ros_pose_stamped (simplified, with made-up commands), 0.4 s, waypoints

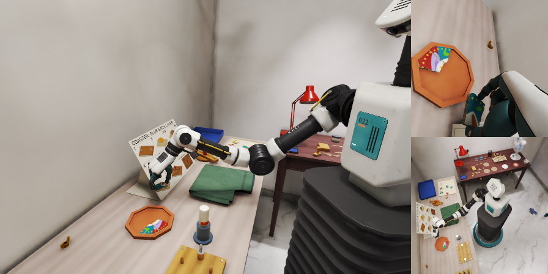R 625 -329 104, 8 -19 -98, 85 53 -3, 31, tips 14 15 124, 15 77 125, 6 45 64, -10 42 58, -22 41 52. Base. Camera 591 458 588, -17 -93 -34, -98 17 4
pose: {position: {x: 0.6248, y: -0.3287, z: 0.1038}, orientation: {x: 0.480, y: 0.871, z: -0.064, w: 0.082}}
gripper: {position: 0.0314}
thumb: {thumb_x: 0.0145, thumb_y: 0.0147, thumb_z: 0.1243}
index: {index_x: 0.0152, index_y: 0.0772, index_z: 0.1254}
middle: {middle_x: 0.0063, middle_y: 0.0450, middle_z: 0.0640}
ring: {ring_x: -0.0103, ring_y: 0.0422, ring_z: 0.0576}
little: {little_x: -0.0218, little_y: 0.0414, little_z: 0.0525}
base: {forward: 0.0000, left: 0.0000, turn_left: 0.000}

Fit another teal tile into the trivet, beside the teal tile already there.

pose: {position: {x: 0.6766, y: -0.2296, z: 0.0711}, orientation: {x: 0.454, y: 0.883, z: -0.059, w: 0.105}}
gripper: {position: 0.0166}
thumb: {thumb_x: 0.0147, thumb_y: 0.0226, thumb_z: 0.1234}
index: {index_x: 0.0159, index_y: 0.0700, index_z: 0.1246}
ring: {ring_x: -0.0104, ring_y: 0.0425, ring_z: 0.0574}
little: {little_x: -0.0213, little_y: 0.0409, little_z: 0.0528}
base: {forward: 0.0000, left: 0.0001, turn_left: 0.001}
